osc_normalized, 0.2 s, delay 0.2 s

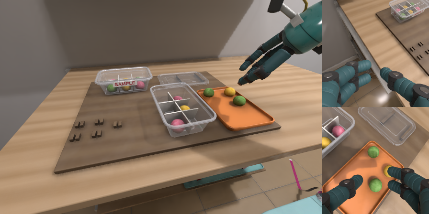R 438 -298 108, 49 24 -84, 66 -73 17, 37, tips 0 -27 146, 12 26 147, -12 26 147. L 433 302 171, 54 -37 -75, -57 -82 -1, 12, tips 0 15 146, 12 -14 147, -12 -14 147. Base. Head -14 36. Camera 192 -22 232, 78 -20 -59, -25 -97 0

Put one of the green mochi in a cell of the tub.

[0.014, -0.032, -0.034, 0.016, -0.035, 0.092, 0.42, 0.000, 0.000, 0.000, 0.000, 0.000, 0.000, 0.000, 0.000, 0.000, 0.000, 0.000, 0.000, 0.000, 0.000, 0.000, 0.80, 0.000, 0.000, 0.000, 0.000, 0.000, 0.000, 0.000, 0.000, 0.000, 0.000, 0.000, 0.000, 0.000, 0.000]
